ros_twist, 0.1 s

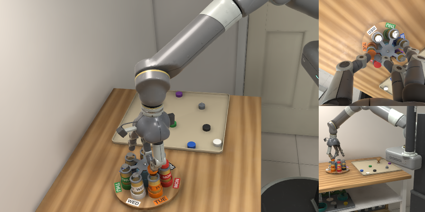R 711 301 148, 9 5 -99, 39 -92 -1, 7, tips 0 -14 176, 30 95 176, 0 17 178, -30 107 171. Camera 649 1055 864, 3 -82 -57, -100 2 -8

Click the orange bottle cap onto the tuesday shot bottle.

twist: {linear: {x: 0.001, y: 0.004, z: -0.007}, angular: {x: 0.00, y: 0.00, z: 0.00}}
gripper: {position: 0.000}
thumb: {thumb_x: 0.000, thumb_y: 0.000, thumb_z: 0.000}
index: {index_x: 0.000, index_y: 0.000, index_z: 0.000}
middle: {middle_x: 0.000, middle_y: 0.000, middle_z: 0.000}
ring: {ring_x: 0.000, ring_y: 0.000, ring_z: 0.000}
